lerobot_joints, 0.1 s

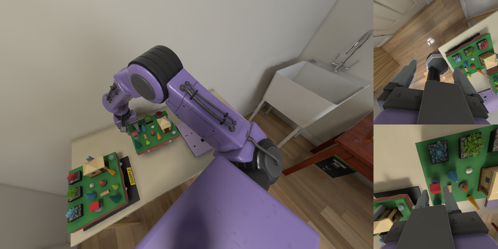R joints 127 -13 7 78 18 -55 43, 575 -119 160, 1 0 -100, -28 -96 0, 39. L joints 153 85 46 117 55 132 -167, 400 390 341, 0 0 -100, 50 -87 0, 94. Torso joints 830. Base. Head -45 53. Camera 102 -52 717, 42 -43 -80, -71 -70 0
{"right_j1.pos": 126.9, "right_j2.pos": -12.7, "right_j3.pos": 6.9, "right_j4.pos": 78.1, "right_j5.pos": 17.5, "right_j6.pos": -55.4, "right_j7.pos": 43.4, "right_grip.pos": 41, "left_j1.pos": 152.9, "left_j2.pos": 84.6, "left_j3.pos": 46.2, "left_j4.pos": 116.5, "left_j5.pos": 54.5, "left_j6.pos": 132.2, "left_j7.pos": -167.2, "left_grip.pos": 100, "t1.pos": 829.8, "forward.pos": 0.0, "left.pos": 0.0, "turn_left.pos": 0.0, "pan.pos": -45.4, "tilt.pos": 53.0}

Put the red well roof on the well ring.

{"right_j1.pos": 134.9, "right_j2.pos": -11.5, "right_j3.pos": 8.1, "right_j4.pos": 84.7, "right_j5.pos": 18.2, "right_j6.pos": -57.1, "right_j7.pos": 43.4, "right_grip.pos": 41, "left_j1.pos": 153.0, "left_j2.pos": 84.8, "left_j3.pos": 46.2, "left_j4.pos": 116.7, "left_j5.pos": 54.3, "left_j6.pos": 132.4, "left_j7.pos": -167.3, "left_grip.pos": 100, "t1.pos": 829.8, "forward.pos": 0.0, "left.pos": 0.0, "turn_left.pos": 0.0, "pan.pos": -45.4, "tilt.pos": 53.0}
